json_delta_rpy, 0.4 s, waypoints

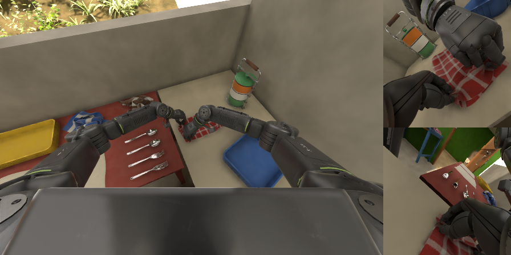R 433 10 814, 0 1 -100, -39 92 1, 0, tips 14 33 105, 22 45 106, 8 47 106, -9 35 48, -18 34 43. L 532 64 813, 1 -1 -100, -42 91 -1, 0, tips 16 -36 105, 22 -48 106, 6 -45 105, -8 -34 48, -18 -35 43. Base. Head 0 60. Camera 119 1 1473, 50 0 -87, 0 -100 0

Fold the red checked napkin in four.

{"right": {"position": {"x": -0.4, "y": -0.8, "z": 3.4}, "rotation": {"roll": -0.1, "pitch": 0.1, "yaw": 0.0}, "thumb": {"thumb_x": 0.5, "thumb_y": 24.6, "thumb_z": -11.1}, "index": {"index_x": -4.6, "index_y": -11.7, "index_z": -5.3}, "middle": {"middle_x": -3.3, "middle_y": -11.8, "middle_z": -6.0}, "ring": {"ring_x": 0.2, "ring_y": 1.4, "ring_z": -1.3}, "little": {"little_x": 0.0, "little_y": 1.0, "little_z": -1.0}}, "left": {"position": {"x": -0.9, "y": 0.4, "z": 3.1}, "rotation": {"roll": 0.1, "pitch": 0.1, "yaw": 0.0}, "thumb": {"thumb_x": -0.5, "thumb_y": -23.2, "thumb_z": -10.9}, "index": {"index_x": -5.1, "index_y": 13.1, "index_z": -5.5}, "middle": {"middle_x": -2.2, "middle_y": 11.0, "middle_z": -6.1}, "ring": {"ring_x": -0.9, "ring_y": -2.0, "ring_z": -2.0}, "little": {"little_x": 0.3, "little_y": -0.3, "little_z": -0.4}}, "base": {"forward": 0.0, "left": 0.1, "turn_left": 0.0}, "head": {"pan": 0.1, "tilt": 0.0}}
